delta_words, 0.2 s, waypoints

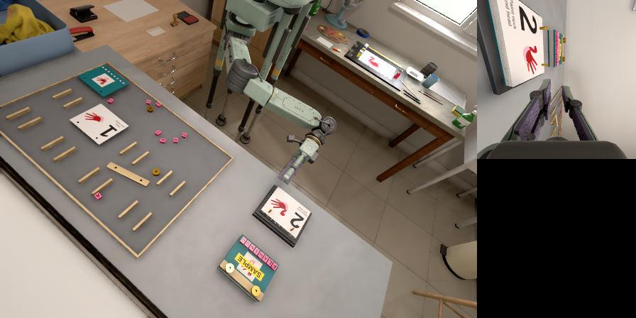R 348 650 404, -56 34 -76, -20 -94 -28, 20. Base. Camera 1554, 21 80 55, 97 -26 0

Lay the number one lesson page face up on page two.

R left 56 up 3 away 19 tipaway 2 cw 1 tipright 1
